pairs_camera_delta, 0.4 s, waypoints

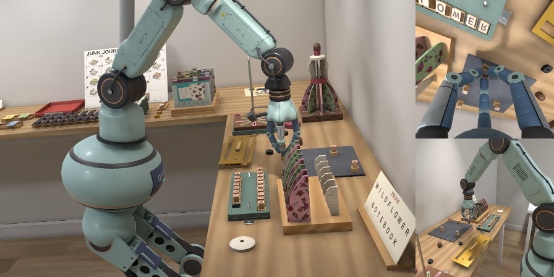R 220 30 1502, 12 94 32, 23 -34 91, 11, tips 0 -12 147, 13 6 147, -13 6 148. Base. Camera 604, -11 -94 -31

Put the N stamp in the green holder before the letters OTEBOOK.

position x=-111 y=+49 z=-113 rotation rx=-0.7 ry=-4.9 rz=-1.6 grip=-11 thumb thumb_x=+0 thumb_y=+0 thumb_z=+0 index index_x=-9 index_y=-1 index_z=-4 middle middle_x=+10 middle_y=-2 middle_z=-4 | base forward=+0 left=+0 turn_left=+0.0
